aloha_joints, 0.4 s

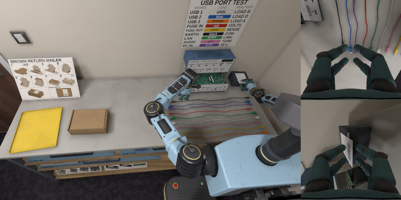R joints 71 48 -108 58 -31 -18 -46, 722 -423 928, 92 -8 -38, -38 3 -93, 22, tips 18 -19 131, 19 18 131, -19 19 131, -19 -19 131. L joints 73 27 -72 81 68 -92 48, 562 119 999, 12 0 -99, -99 3 -12, 12, tips 19 14 131, 19 -14 131, -19 -14 131, -19 14 131. Torso joints 766. Base. Camera -87 406 1849, 59 -7 -80, -7 -100 3
[1.278, 0.475, -1.258, 1.417, 1.190, -1.613, 0.844, 0.11, 0.019, 0.014, 0.131, 0.019, -0.014, 0.131, -0.019, -0.014, 0.131, -0.019, 0.014, 0.131, 1.240, 0.836, -1.880, 1.011, -0.536, -0.312, -0.800, 0.19, 0.018, -0.019, 0.131, 0.019, 0.018, 0.131, -0.019, 0.019, 0.131, -0.019, -0.019, 0.131, 0.766, 0.000, 0.000, 0.000]

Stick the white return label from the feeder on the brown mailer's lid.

[1.278, 0.475, -1.258, 1.417, 1.190, -1.613, 0.844, 0.11, 0.019, 0.014, 0.131, 0.019, -0.014, 0.131, -0.019, -0.014, 0.131, -0.019, 0.014, 0.131, 1.245, 0.834, -1.887, 1.015, -0.524, -0.315, -0.808, 0.20, 0.019, -0.019, 0.132, 0.019, 0.020, 0.132, -0.019, 0.019, 0.132, -0.019, -0.019, 0.132, 0.766, 0.000, 0.000, 0.000]
